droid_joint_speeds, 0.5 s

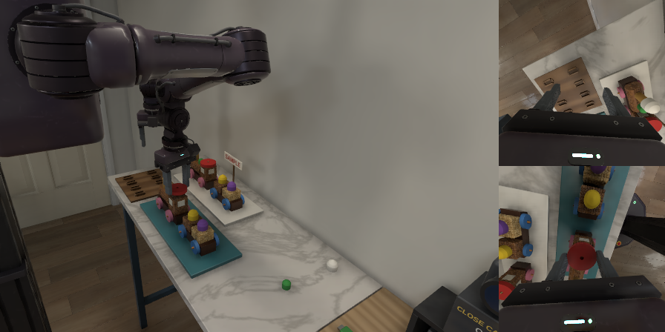R joints 89 2 -113 102 -68 -6 83, 332 48 125, 0 0 -100, -96 -27 0, 53. L joints 101 74 -125 109 -65 -5 4, 390 372 134, -1 0 -100, 87 -49 0, 80. Torso joints 853. Base. Camera 10 -756 604, 53 73 -43, 82 -57 4

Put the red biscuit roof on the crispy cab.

[-0.05, -0.01, -0.04, -0.04, 0.04, -0.04, -0.03, 0.53, 0.00, 0.00, 0.00, 0.00, 0.00, 0.00, 0.00, 0.27, 0.000, 0.000, 0.000, 0.000]
